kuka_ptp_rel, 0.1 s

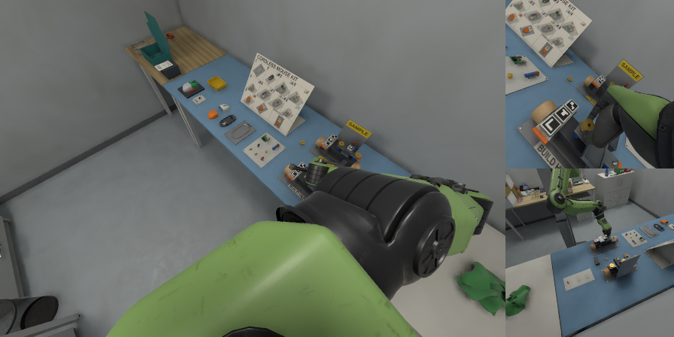R joints -43 54 125 -79 106, 249 -428 146, 0 -2 -100, 40 -92 2, 9, tips 15 31 124, 15 65 125, 7 45 63, -10 43 56. Torso joints 872. Base. Camera 105 -36 809, 40 -26 -88, -54 -84 0

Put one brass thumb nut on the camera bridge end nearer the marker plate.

PTP_REL {A1 1.36, A2 -1.38, A3 -0.10, A4 -1.90, A5 -0.17}
GRIP(0.0)
